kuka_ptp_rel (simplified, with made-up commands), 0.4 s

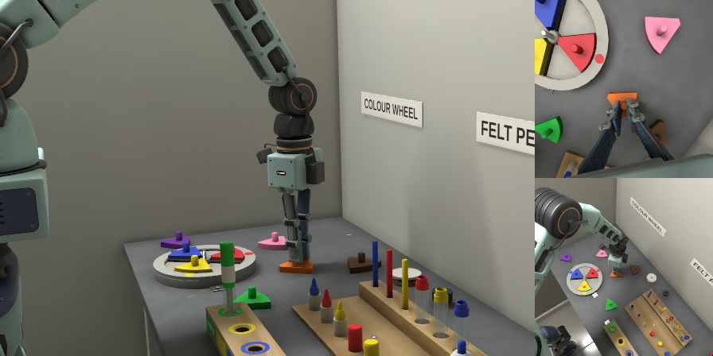R joints -23 53 -7 96 10 31 60, 522 158 837, 0 0 -100, 76 65 0, 11. Torso joints 435. Base. Camera 119 -1057 1239, 27 94 -20, 96 -29 -5

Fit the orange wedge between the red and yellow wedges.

PTP_REL {A1 -0.75, A2 -4.40, A3 -0.88, A4 1.47, A5 -0.21, A6 2.93, A7 0.71}
GRIP(0.0)
